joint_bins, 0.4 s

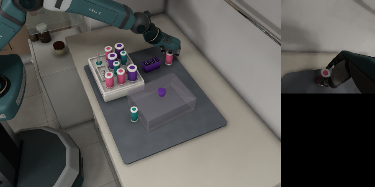R joints -4 38 81 18 35, 766 77 71, 15 35 -92, 92 -40 0, 16, tips 15 24 125, 15 66 126, 6 43 74. Torso joints 475. Base. Camera 498 -725 773, 12 64 -76, 99 -17 1

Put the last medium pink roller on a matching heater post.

130 102 145 138 128 0 129 135 126 129 123 127 128 128 124 128 128 128 128
